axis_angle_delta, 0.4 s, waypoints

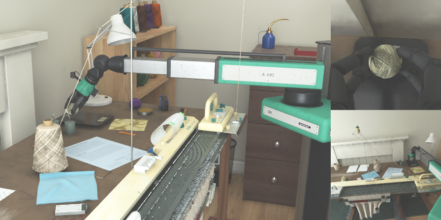R 777 -624 62, 43 -37 -82, -65 -76 0, 38, tips 19 -28 146, 18 27 146, -18 29 146, -18 -29 146. Camera 1356 1301 616, -46 -85 -27, -88 47 1

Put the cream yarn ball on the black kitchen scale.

position: 0.0 0.0 -1.2; rotation: -0.63 -0.78 0.02 1.0; gripper: 3.5; thumb: 0.0 0.1 0.0; index: 0.0 -0.3 0.0; middle: 0.0 -0.4 -0.1; ring: 0.0 0.7 -0.2
